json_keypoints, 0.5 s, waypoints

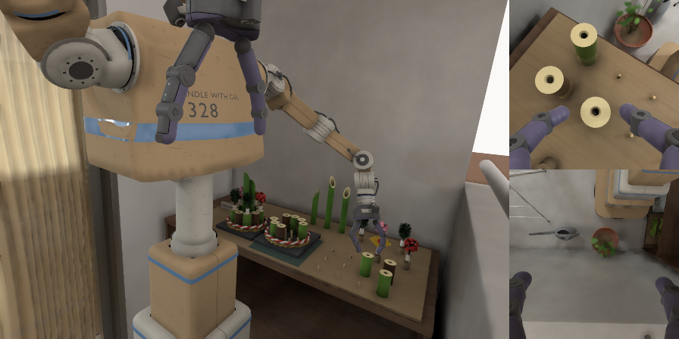R 324 -249 535, 0 0 -100, 0 100 0, 126, tips 0 -74 146, 0 74 147. L 369 446 106, 28 -37 -88, -80 -60 0, 52, tips 0 34 146, 0 -34 147. Base. Camera 533 -480 560, -56 80 -23, 81 59 5
{"right": {"points": [324.1, -248.5, 654.8, 323.6, -321.6, 534.8, 323.7, -175.5, 534.7], "thumb": [0.0, -74.4, 146.1], "index": [0.0, 73.6, 146.7]}, "left": {"points": [335.5, 491.1, 212.2, 340.7, 424.7, 106.2, 397.8, 468.0, 106.0], "thumb": [0.0, 34.5, 145.8], "index": [0.0, -33.8, 146.6]}, "base": [0.0, 0.0, 0.000]}

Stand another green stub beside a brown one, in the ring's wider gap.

{"right": {"points": [324.0, -248.5, 654.8, 323.7, -321.6, 534.8, 323.8, -175.5, 534.7]}, "left": {"points": [334.9, 490.3, 183.8, 345.3, 427.8, 77.8, 392.0, 463.3, 77.6], "thumb": [0.0, 27.1, 145.8], "index": [0.0, -26.9, 146.6]}, "base": [0.1, 0.1, 0.000]}
